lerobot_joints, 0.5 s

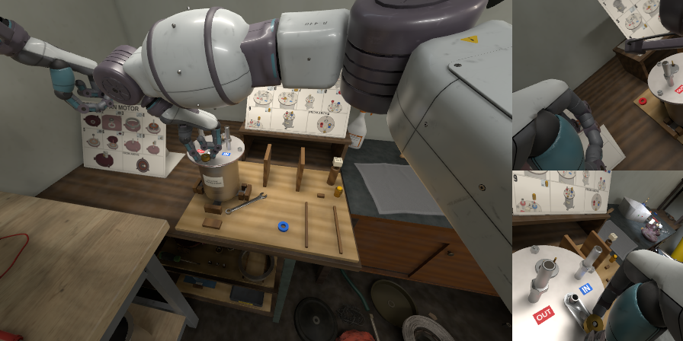R joints 135 -9 -100 81 89 -112 149, 651 245 254, 0 1 -100, 45 -89 -1, 11, tips 20 35 154, 24 77 154, 9 55 88. L joints 148 87 -97 109 91 -74 12, 632 514 371, 0 0 -100, -98 19 0, 0, tips 24 -50 133, 30 -64 135, 9 -56 79. Torso joints 414. Base. Head 11 40. Camera 227 16 575, 76 14 -64, 19 -98 0
{"right_j1.pos": 135.3, "right_j2.pos": -9.5, "right_j3.pos": -99.9, "right_j4.pos": 81.0, "right_j5.pos": 89.2, "right_j6.pos": -112.3, "right_j7.pos": 148.6, "right_grip.pos": 9, "right_thumb_x.pos": 20.4, "right_thumb_y.pos": 34.9, "right_thumb_z.pos": 153.6, "right_index_x.pos": 23.5, "right_index_y.pos": 77.4, "right_index_z.pos": 154.4, "right_middle_x.pos": 9.0, "right_middle_y.pos": 54.7, "right_middle_z.pos": 87.8, "left_j1.pos": 147.6, "left_j2.pos": 87.4, "left_j3.pos": -96.8, "left_j4.pos": 109.4, "left_j5.pos": 90.8, "left_j6.pos": -73.6, "left_j7.pos": 12.1, "left_grip.pos": 0, "left_thumb_x.pos": 23.8, "left_thumb_y.pos": -49.8, "left_thumb_z.pos": 132.9, "left_index_x.pos": 30.0, "left_index_y.pos": -63.6, "left_index_z.pos": 134.6, "left_middle_x.pos": 8.8, "left_middle_y.pos": -55.7, "left_middle_z.pos": 79.0, "t1.pos": 413.5, "forward.pos": 0.0, "left.pos": 0.0, "turn_left.pos": 0.0, "pan.pos": 10.8, "tilt.pos": 39.7}

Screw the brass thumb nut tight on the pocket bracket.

{"right_j1.pos": 135.3, "right_j2.pos": -9.4, "right_j3.pos": -99.8, "right_j4.pos": 80.8, "right_j5.pos": 89.2, "right_j6.pos": -112.3, "right_j7.pos": 148.5, "right_grip.pos": 12, "right_thumb_x.pos": 9.7, "right_thumb_y.pos": 34.2, "right_thumb_z.pos": 152.9, "right_index_x.pos": 35.9, "right_index_y.pos": 80.4, "right_index_z.pos": 154.4, "right_middle_x.pos": 8.9, "right_middle_y.pos": 54.7, "right_middle_z.pos": 87.8, "left_j1.pos": 147.6, "left_j2.pos": 87.4, "left_j3.pos": -96.9, "left_j4.pos": 109.4, "left_j5.pos": 90.8, "left_j6.pos": -73.6, "left_j7.pos": 12.1, "left_grip.pos": 0, "left_thumb_x.pos": 25.5, "left_thumb_y.pos": -58.4, "left_thumb_z.pos": 128.8, "left_index_x.pos": 30.0, "left_index_y.pos": -56.1, "left_index_z.pos": 130.2, "left_middle_x.pos": 8.8, "left_middle_y.pos": -56.2, "left_middle_z.pos": 79.4, "t1.pos": 413.5, "forward.pos": 0.1, "left.pos": 0.0, "turn_left.pos": 0.0, "pan.pos": 10.8, "tilt.pos": 39.7}
